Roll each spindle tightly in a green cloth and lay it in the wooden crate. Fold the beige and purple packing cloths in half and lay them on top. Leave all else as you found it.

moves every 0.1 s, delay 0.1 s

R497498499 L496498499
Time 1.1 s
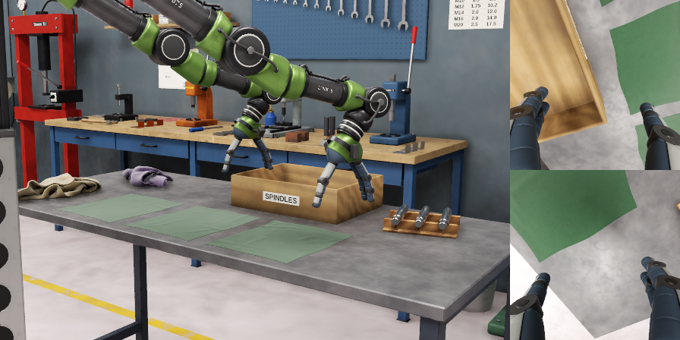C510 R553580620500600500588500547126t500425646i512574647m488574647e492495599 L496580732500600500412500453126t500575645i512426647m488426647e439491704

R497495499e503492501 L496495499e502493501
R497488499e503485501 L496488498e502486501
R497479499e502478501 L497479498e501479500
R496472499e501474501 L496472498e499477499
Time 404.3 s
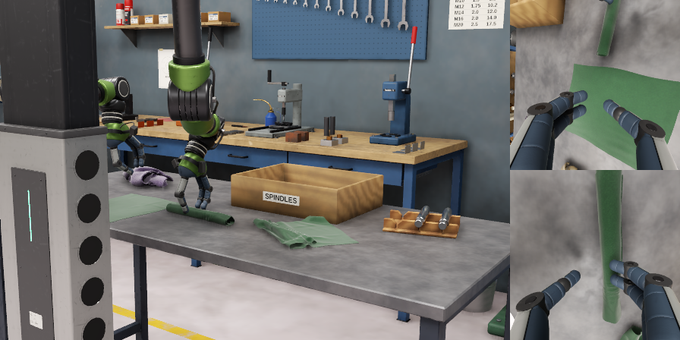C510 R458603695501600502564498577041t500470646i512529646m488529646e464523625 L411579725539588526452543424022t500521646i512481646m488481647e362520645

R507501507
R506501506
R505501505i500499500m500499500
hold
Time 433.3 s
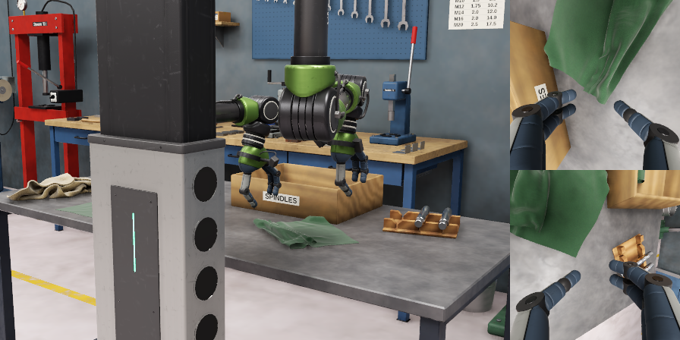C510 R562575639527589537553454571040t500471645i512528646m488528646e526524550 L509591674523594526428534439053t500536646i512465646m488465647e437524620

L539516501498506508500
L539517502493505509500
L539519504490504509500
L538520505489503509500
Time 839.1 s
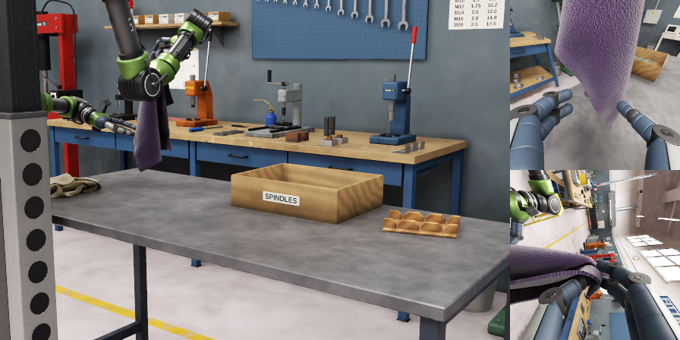C510 R417494829430510571495401509000t500495645i512511648m488506647e416518730 L388565831594535503503501400063t500540645i512460647m488461647e310523766

R498511512494513498500 L498498479500489501500t500496500i500503500m500503500
R499510512494514498500 L497497480500489501500t500501500i500501500m500499500
R500510510494514498500 L497496482500490501500m500497500
R501509510495515498500 L498496484499490501500
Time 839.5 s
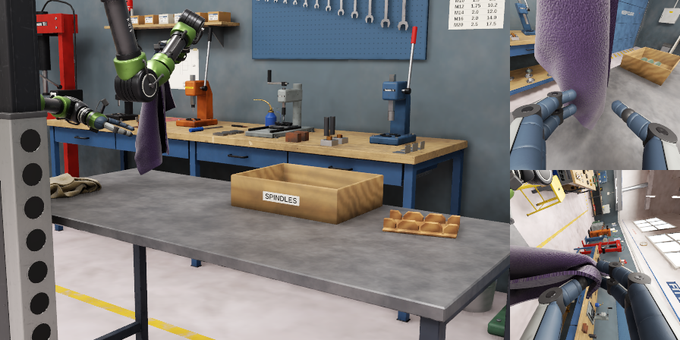C510 R417498834443518580494402518000t500495645i512511648m488506647e413519729 L388565824592537515516501401051t500534645i512465647m488466647e305522755

R501508509495515497500 L501497487500491501500m500499500
R502508508496515497500 L504498490500492502500
R502507507496515497500 L507500493500493502500
R503506506497515498500 L509501496500494502500
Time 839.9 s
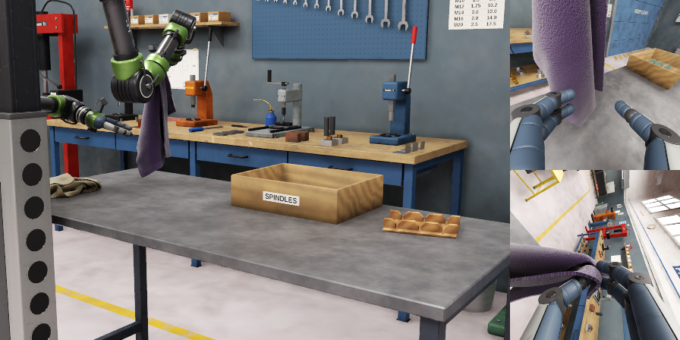C510 R418501837457524587495403525000t500494645i512510648m488506647e411519729 L388564820589538525526501404056t500537645i512464647m488464647e301520747

R503505506497515498500 L511502497500495502500
R504504505498515498500 L512502498500495502500
R504503504498515498500 L512502497500495502500
R504502503499515497500 L512502497500495502500
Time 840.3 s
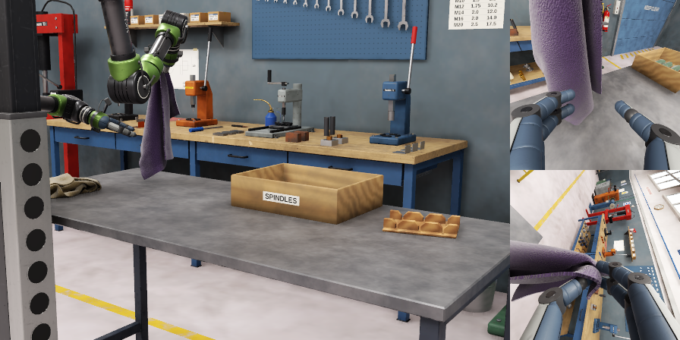C510 R419504840473528592498404529000t500494645i512510648m488506647e408520727 L391565820586541530532501405056t500537645i512464647m488463647e298519746

R504501502499515497500 L512502497500495502500
R504500501500515497500 L512502496500496502500
R505499500500515498500 L511501496500496501500
R505498499501515498500 L511500496500495501500
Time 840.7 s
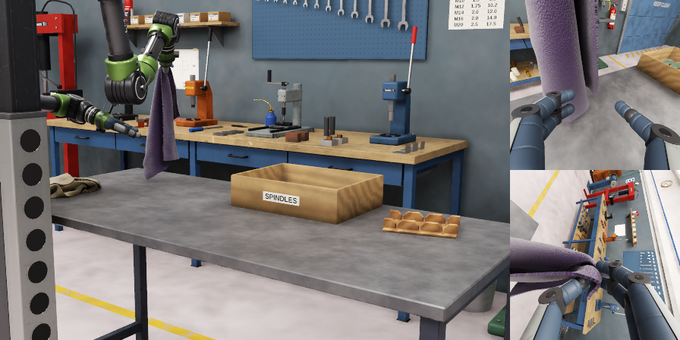C510 R421504841490530595500405530000t500494645i512510648m488506647e406520726 L395566819583543535538502407056t500537645i512464647m488463647e295519747

R505496498502515497500 L511500496500495501500
R505495497503515497500 L511499495500495501500
R505494497503515497500 L510499495501495500500
R505493496504514498500 L509499494500495500500
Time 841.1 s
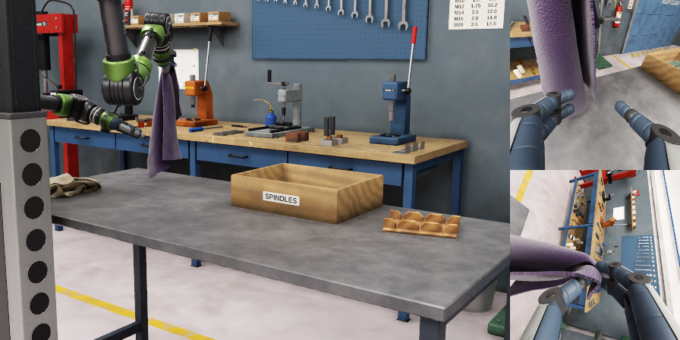C510 R423504841505529596502404529000t500494645i512510647m488506647e404521725 L399566818581544539542502409056t500537645i512464647m488463647e292519749

R505492495504514498500 L509498494500495500500
R505491494505514498500 L509498494500495500500
R504489494505514497500 L509497494500495499500
R504489493506514497500 L509497493500495499500
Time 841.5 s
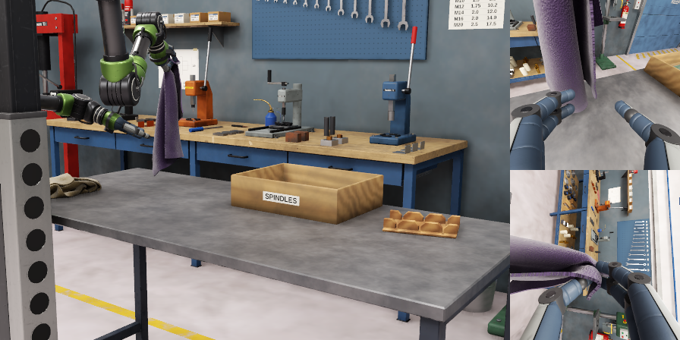C510 R426501840523524594504403524000t500494645i512510647m488505647e402521723 L402566817578544544548503412056t500537645i512464647m488463647e290519750

R503488492506514497500 L509497493500495499500
R503487490507514498500 L508497492500495499500
R503485490508513498500 L508497492500496498500
R503485490508512498500 L507496492499496498500
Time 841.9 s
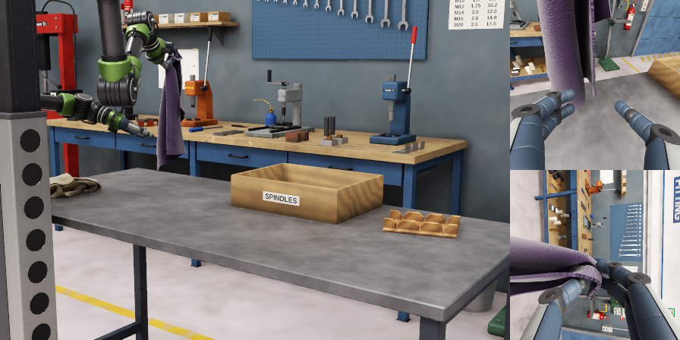C510 R427498838538517591504402517000t500494645i512509647m488505647e401522721 L405565815576543548553502415056t500537645i512464647m488463647e287518752

R502486490508511498500 L506496493499496498500
R501489491506509499500m500479489 L505497494
R500491492505507499500 L503497494500498499500
L502498496
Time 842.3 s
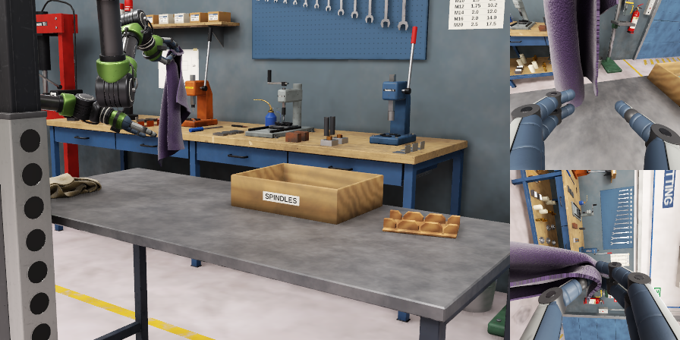C510 R428494835548510587504401509000t500494645i512509647m488505647e400522719 L407564813575543551556500417056t500537645i512464647m488463647e285518754

L501498497500499500500
L500499499
hold
hold
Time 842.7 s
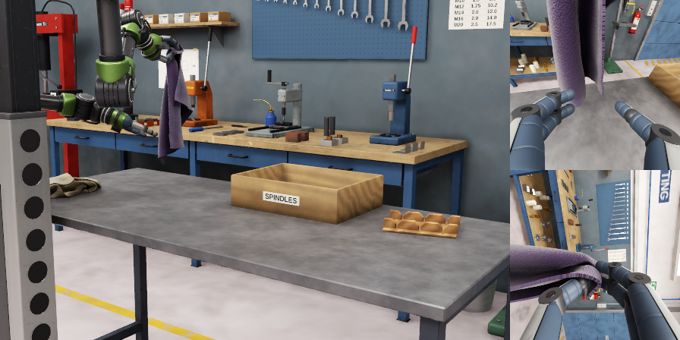C510 R429492834552507585504400506000t500494645i512509647m488505647e399522719 L408564812574542552558500418056t500537645i512464647m488463647e285518755

hold
hold
hold
hold
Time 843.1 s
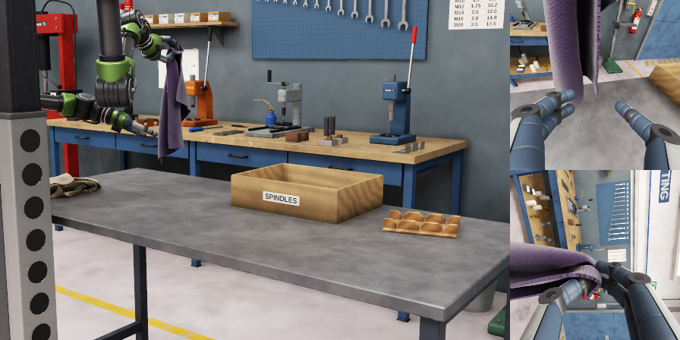C510 R429492834552507585504400506000t500494645i512509647m488505647e399522719 L408564813574542552558500418056t500537645i512464647m488463647e285518755

hold
hold
hold
hold
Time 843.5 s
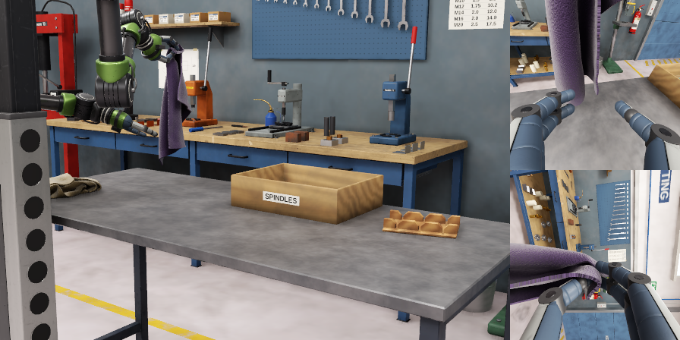C510 R429492834552507585504400506000t500494645i512509647m488505647e399522719 L408564813574542552558500418056t500537645i512464647m488463647e285518755

hold
hold
hold
hold
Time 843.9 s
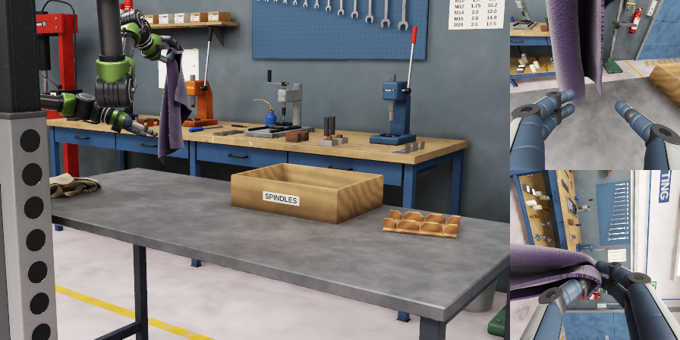C510 R429492834552507585504400506000t500494645i512509647m488505647e399522719 L408564813574542552558500418056t500537645i512464647m488463647e285518755

hold
hold
hold
hold
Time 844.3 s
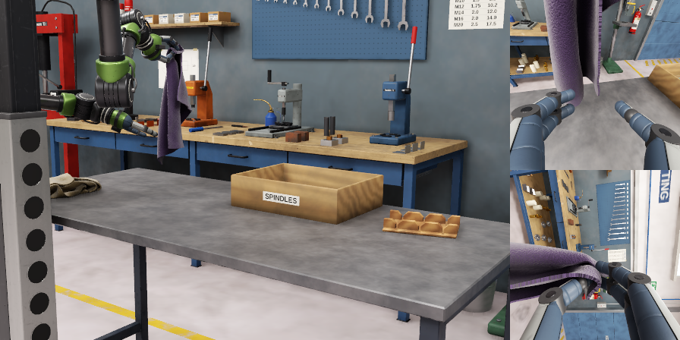C510 R429492834552507585504400506000t500494645i512509647m488505647e399522719 L408564813574542552558500418056t500537645i512464647m488463647e285518755

hold
hold
hold
hold
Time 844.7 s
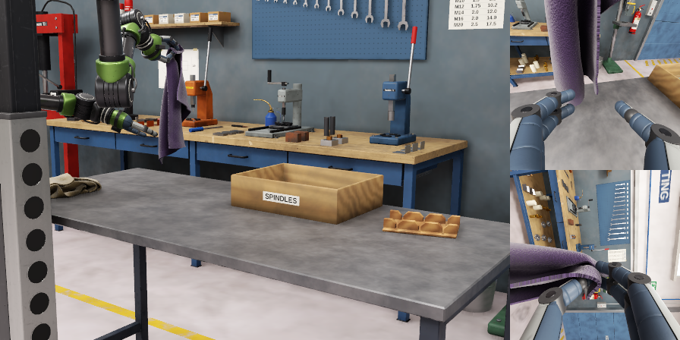C510 R429492834552507585504400506000t500494645i512509647m488505647e399522719 L408564813574542552558500418056t500537645i512464647m488463647e285518755

hold
hold
hold
hold
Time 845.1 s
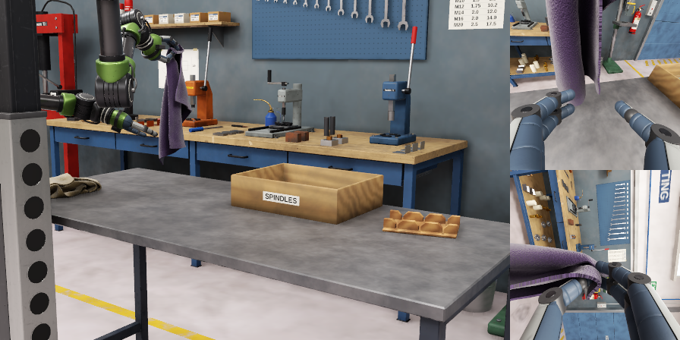C510 R429492834552507585504400506000t500494645i512509647m488505647e399522719 L408564813574542552558500418056t500537645i512464647m488463647e285518755

hold
hold
hold
hold
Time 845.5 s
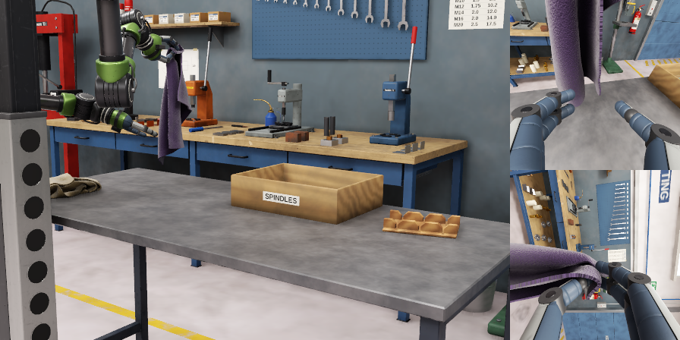C510 R429492834552507585504400506000t500494645i512509647m488505647e399522719 L408564813574542552558500418056t500537645i512464647m488463647e285518755

hold
hold
hold
hold
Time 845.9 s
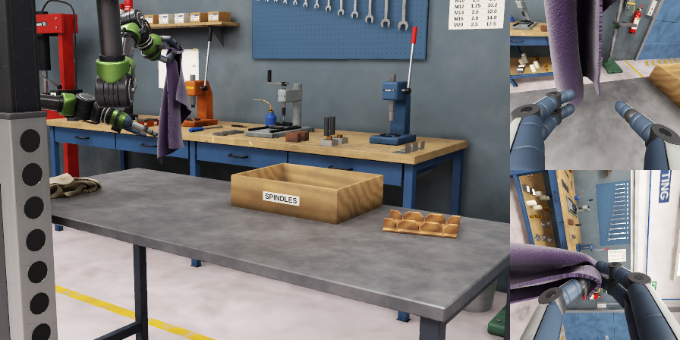C510 R429492834552507585504400506000t500494645i512509647m488505647e399522719 L408564813574542552558500418056t500537645i512464647m488463647e285518755

hold
hold
hold
hold
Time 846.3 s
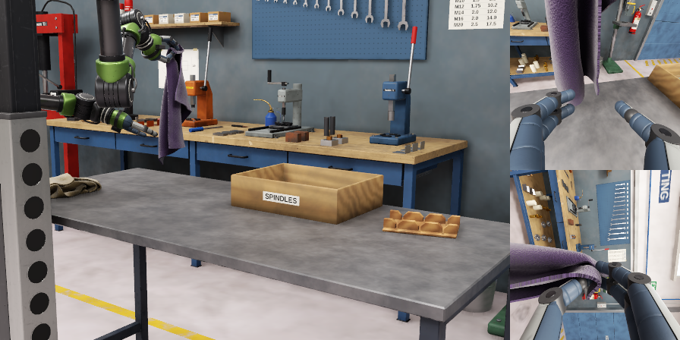C510 R429492834552507585504400506000t500494645i512509647m488505647e399522719 L408564813574542552558500418056t500537645i512464647m488463647e285518755

hold
hold
hold
hold
